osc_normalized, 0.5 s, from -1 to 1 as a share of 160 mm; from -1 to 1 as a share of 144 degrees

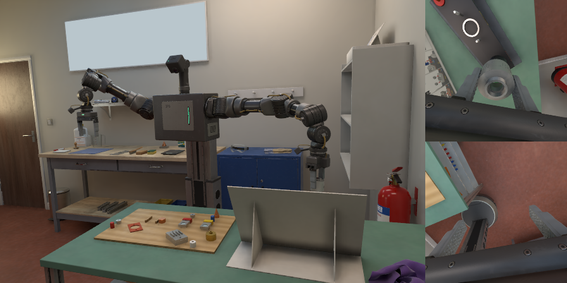R 454 -364 391, 0 0 -100, 0 -100 0, 110. L 317 808 192, 1 -2 -100, -95 30 -1, 52. Base. Camera 1616 1049 557, -87 -48 -14, -48 88 -4

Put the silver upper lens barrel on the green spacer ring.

[0.000, 0.000, 0.000, 0.000, 0.000, 0.000, -1.00, -0.013, 0.059, -0.075, 0.001, 0.002, 0.019, 0.23, 0.000, 0.000, 0.000]
